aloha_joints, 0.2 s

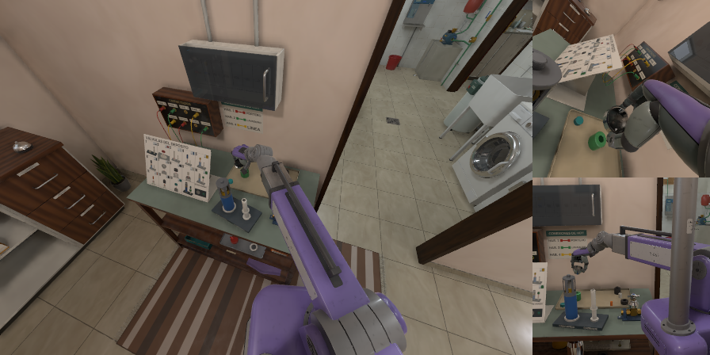R joints -24 91 78 29 -42 -46, 668 355 234, 30 15 -94, 54 79 30, 26, tips 14 13 122, 15 75 123, 7 33 77, -8 30 70, -17 31 62. Torso joints 661. Base. Head 4 49. Camera 34 177 863, 65 4 -76, 7 -100 0
[-0.418, 1.582, 0.078, 0.499, -0.725, -0.810, 0.28, 0.014, 0.013, 0.122, 0.015, 0.075, 0.123, 0.007, 0.033, 0.077, -0.008, 0.030, 0.070, -0.017, 0.031, 0.062, 0.661, 0.000, 0.000, 0.000, 0.068, 0.856]

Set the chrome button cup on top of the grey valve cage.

[-0.467, 1.650, 0.065, 0.464, -0.838, -0.761, 0.12, 0.015, 0.017, 0.121, 0.015, 0.067, 0.122, 0.007, 0.033, 0.078, -0.008, 0.029, 0.069, -0.017, 0.031, 0.064, 0.661, 0.000, 0.000, 0.000, 0.067, 0.856]
